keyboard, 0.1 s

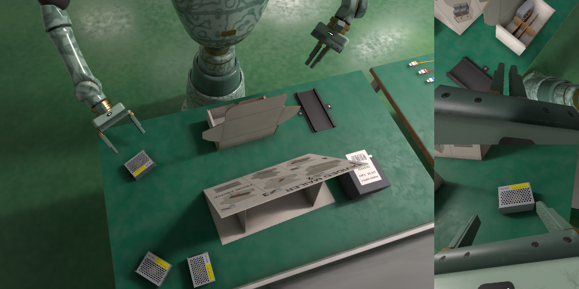R -286 864 422, 57 55 -61, -70 -6 -71, 104. L 343 725 657, -47 74 -48, -71 0 70, 10. Base. Camera 1737, 2 90 43, 100 -3 0

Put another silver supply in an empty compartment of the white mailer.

R> a3 e1 l1
